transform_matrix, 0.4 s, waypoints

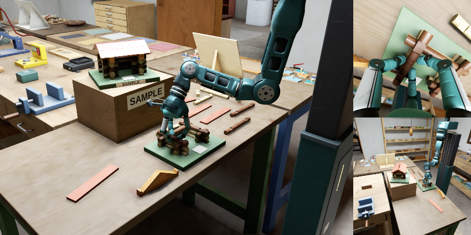R 342 226 69, 3 0 -100, 1 -100 0, 25, tips 0 -24 153, 17 10 151, -17 10 151. Base. Camera -366 979 648, 61 -66 -44, -73 -68 1
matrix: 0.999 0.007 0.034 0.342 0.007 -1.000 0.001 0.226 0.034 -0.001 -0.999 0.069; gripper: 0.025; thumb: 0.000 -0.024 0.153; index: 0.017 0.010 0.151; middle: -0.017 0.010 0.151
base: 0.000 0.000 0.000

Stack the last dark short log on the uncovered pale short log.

matrix: 0.999 0.007 0.035 0.341 0.007 -1.000 0.002 0.225 0.035 -0.002 -0.999 0.069; gripper: 0.010; thumb: 0.000 -0.019 0.151; index: 0.017 0.007 0.150; middle: -0.018 0.007 0.150
